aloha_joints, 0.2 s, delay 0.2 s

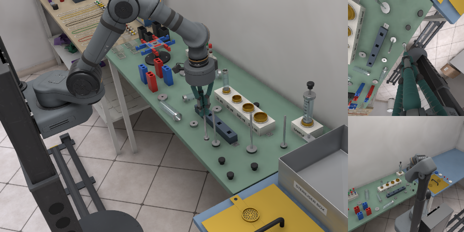R joints 55 -29 31 101 -15 56 -25, 486 -292 207, -1 0 -100, -27 -96 0, 6. Torso joints 828. Base. Camera -52 -1293 1069, 31 73 -60, 87 -48 -13
[0.955, -0.500, 0.545, 1.761, -0.260, 0.984, -0.442, 0.05, 0.828, 0.000, 0.000, 0.000]

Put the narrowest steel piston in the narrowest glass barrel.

[0.959, -0.507, 0.566, 1.769, -0.250, 0.951, -0.430, 0.00, 0.863, 0.000, 0.000, 0.000]
